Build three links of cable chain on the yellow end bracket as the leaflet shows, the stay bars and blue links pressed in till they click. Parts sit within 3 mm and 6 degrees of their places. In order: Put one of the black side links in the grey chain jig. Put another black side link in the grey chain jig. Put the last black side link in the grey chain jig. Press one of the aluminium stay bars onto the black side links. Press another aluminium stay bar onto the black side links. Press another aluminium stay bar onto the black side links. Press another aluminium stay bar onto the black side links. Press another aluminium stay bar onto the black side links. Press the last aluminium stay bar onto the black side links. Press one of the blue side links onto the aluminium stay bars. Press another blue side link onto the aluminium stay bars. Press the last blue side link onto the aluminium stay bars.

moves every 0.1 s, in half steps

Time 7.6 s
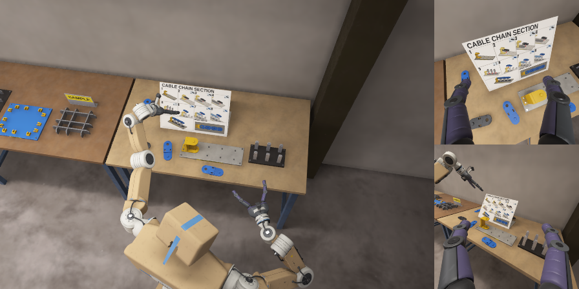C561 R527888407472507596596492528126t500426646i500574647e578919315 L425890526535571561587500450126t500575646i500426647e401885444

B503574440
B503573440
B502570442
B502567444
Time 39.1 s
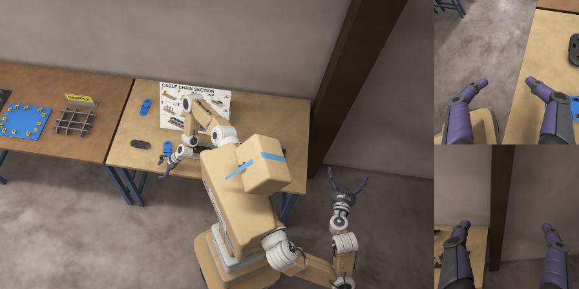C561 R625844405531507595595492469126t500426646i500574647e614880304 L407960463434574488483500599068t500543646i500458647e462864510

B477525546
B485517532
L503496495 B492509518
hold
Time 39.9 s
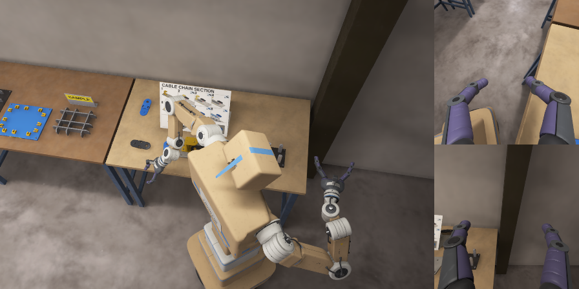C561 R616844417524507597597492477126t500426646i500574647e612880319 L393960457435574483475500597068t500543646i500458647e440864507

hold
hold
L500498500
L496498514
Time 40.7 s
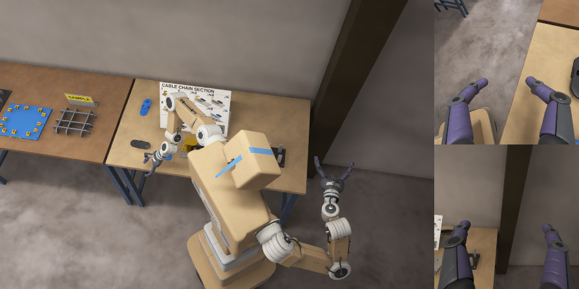C561 R616844417524507597597492477126t500426646i500574647e612880319 L390960467435575486480500598068t500543646i500458647e442860510

L471496590502526492500
L469496594501532491500
L470496596502534489500
L469498598502534489500
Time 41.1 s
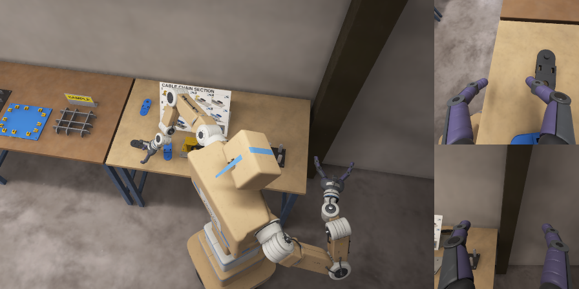C561 R616844417524507597597492477126t500426646i500574647e612880319 L383960491440580502505500600068t500543646i500458647e444854512

L471498595501532491500
L472500588501530491500
L473504579500524493500
L475512564499518495500
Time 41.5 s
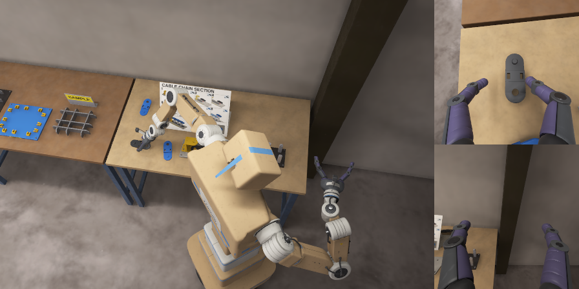C561 R616844417524507597597492477126t500426646i500574647e612880319 L378961509445583513523500597068t500543646i500458647e443854512

L479518546500512496500
L486522527
L493522508
L496514500
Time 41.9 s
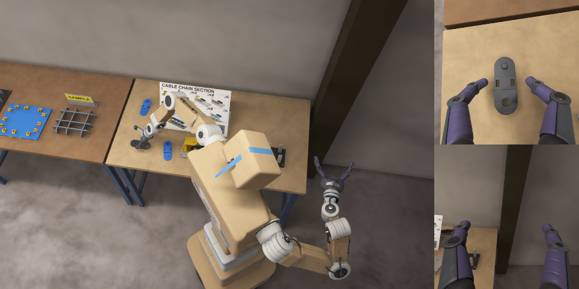C561 R616844417524507597597492477126t500426646i500574647e612880318 L375966516448584515528500596068t500543646i500458647e441858510

L498504499
L499500497
L499498497
L499498497500502500500
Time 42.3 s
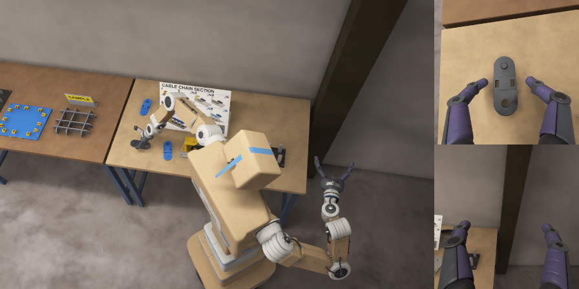C561 R616844417524507597597492477126t500426646i500574647e612880318 L375967516448584515528500596068t500543646i500458647e440859509

hold
hold
L494514494500498500500t500495500i500505500
L491530492500496500500
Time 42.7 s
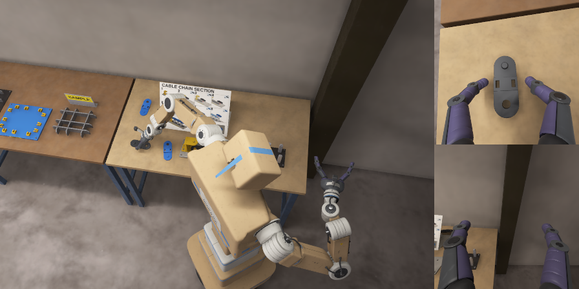C561 R616844417524507597597492477126t500426646i500574647e612880319 L374969516448584515528500596064t500540646i500460647e440860508

L490530494t500495500i500505500
L494520499t500495500i500505500
L498508499t500495500i500505500
L499502497t500495500i500505500
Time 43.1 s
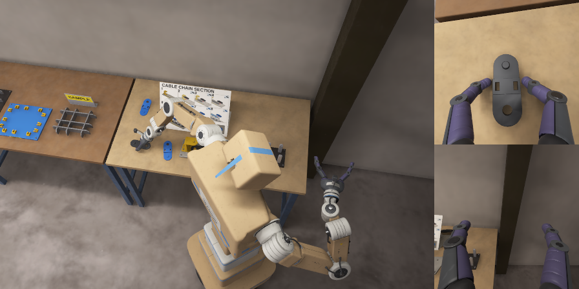C561 R616844417524507597597492477126t500426646i500574647e612880319 L373973515447584515527500596054t500535646i500465647e438865506

L499500497t500495500i500505500
Lt500495500i500505500
Lt500495500i500505500
Lt500494500i500505500
Lt500494498i500509498
Lt500480494i500529491
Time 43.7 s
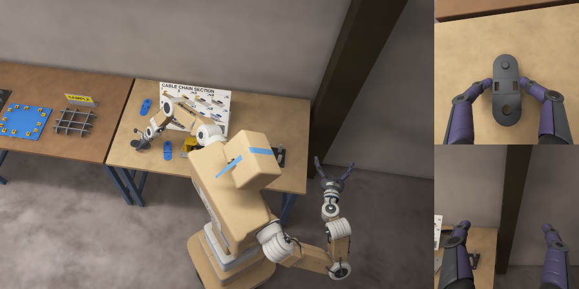C561 R616844417524507597597492477126t500426646i500574647e612880319 L373973516447584515527500596047t500531646i500467647e438865505

Lt500469487i500546479
Lt500465485i500550474
L499496497t500465484i500550474
L500480496500498500500
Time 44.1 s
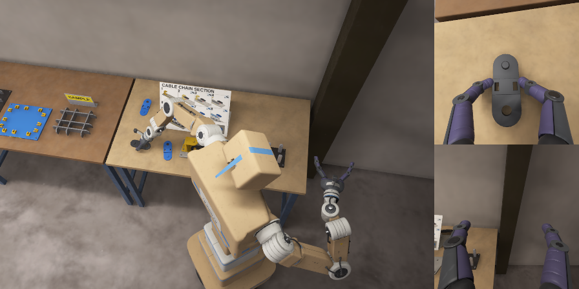C561 R616844417524507597597492477126t500426646i500574647e612880319 L373973515447584514527500596043t500529645i500469646e438865505

L501462494500494500500
L513456482500486500500t500466485
L526460469500478500500
L533472457500470500500
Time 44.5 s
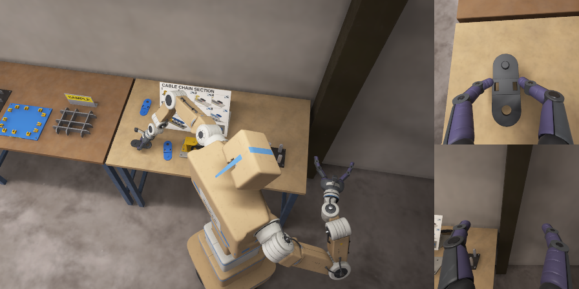C561 R616844417524507597597492477126t500426646i500574647e612880318 L376965512446584509518500598043t500528645i500469646e442857510

L539486451500464500500
L540494449500462500500
L538498453500462500500
L536498456500464500500
